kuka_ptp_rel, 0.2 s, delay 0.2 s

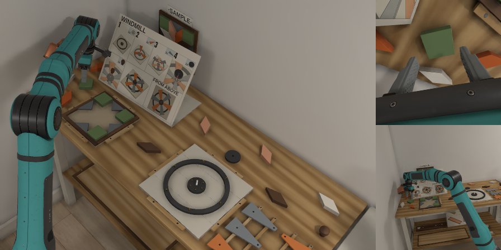R joints -50 27 74 8 79 -98, 588 675 63, -11 8 -99, -55 -84 -1, 67. Camera 74 -638 1176, 45 54 -71, 81 -59 7

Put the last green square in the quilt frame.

PTP_REL {A1 -0.01, A2 0.13, A3 1.10, A4 0.04, A5 -1.23, A6 -0.18}
